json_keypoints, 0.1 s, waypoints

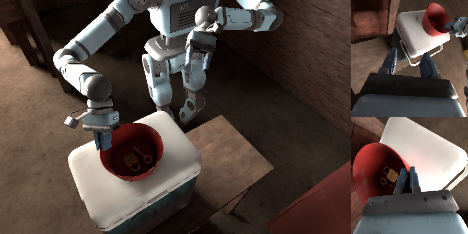R 621 -698 504, 56 -29 -78, -70 -67 -25, 7. L 549 -301 608, 60 -58 -56, -55 -80 25, 55. Camera 1025 -732 1089, -51 37 -78, 55 83 4
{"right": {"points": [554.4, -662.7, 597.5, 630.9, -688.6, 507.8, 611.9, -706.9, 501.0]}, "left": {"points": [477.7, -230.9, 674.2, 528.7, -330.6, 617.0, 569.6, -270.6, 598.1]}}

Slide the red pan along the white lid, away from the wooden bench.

{"right": {"points": [559.7, -673.5, 598.0, 634.5, -701.7, 507.9, 620.5, -715.3, 502.8]}, "left": {"points": [478.0, -230.9, 673.9, 528.9, -330.9, 617.1, 569.9, -270.9, 598.0]}}
